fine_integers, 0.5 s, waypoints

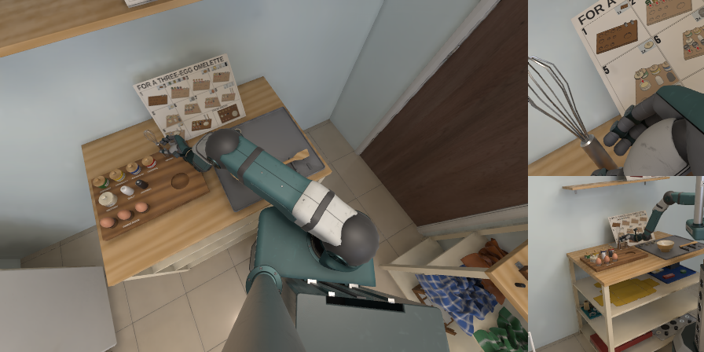R 417 673 963, -13 95 -30, 99 13 -1, 27, tips 15 25 124, 22 67 125, 5 68 125. Base. Camera -2 179 1727, 39 4 -92, 10 -100 0
41688,67299,96269,-13163,-14965,-9634,2691,1516,2543,12427,2161,6712,12547,481,6757,12548,0,0,0

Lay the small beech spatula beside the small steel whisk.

42232,61630,99954,-14374,-14197,-8831,2817,1554,2564,12428,2158,6892,12549,382,6847,12546,0,0,0
